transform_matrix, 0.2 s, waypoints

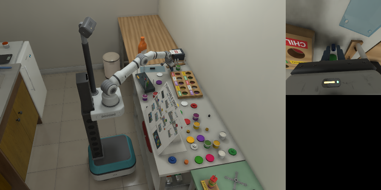R 787 387 26, 35 10 -93, -28 96 0, 21. Base. Camera -28 -1481 1462, 19 72 -67, 97 -24 1
matrix: -0.895 -0.278 0.350 0.787 -0.258 0.961 0.104 0.387 -0.365 0.003 -0.931 0.026; gripper: 0.021
base: 0.000 0.000 0.000

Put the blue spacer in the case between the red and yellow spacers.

matrix: -0.894 -0.278 0.351 0.787 -0.258 0.960 0.104 0.387 -0.366 0.003 -0.931 0.026; gripper: 0.010
